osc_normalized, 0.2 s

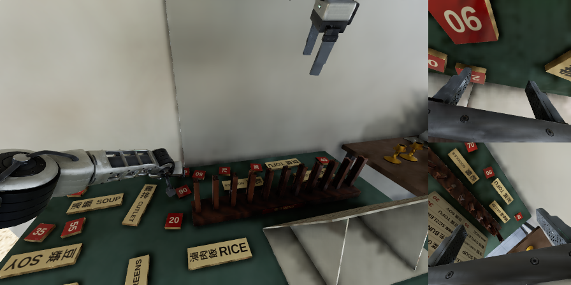R 540 -366 464, 29 -11 -95, 86 -40 31, 110. L 669 45 30, 59 -5 -81, 8 100 0, 86. Base. Camera 128 -19 498, 84 -18 -52, -21 -98 0

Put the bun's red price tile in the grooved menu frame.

[0.000, 0.000, 0.000, 0.000, 0.000, 0.000, -1.00, 0.044, -0.055, 0.238, -0.028, -0.066, 0.013, -0.56, 0.000, 0.000, 0.000]
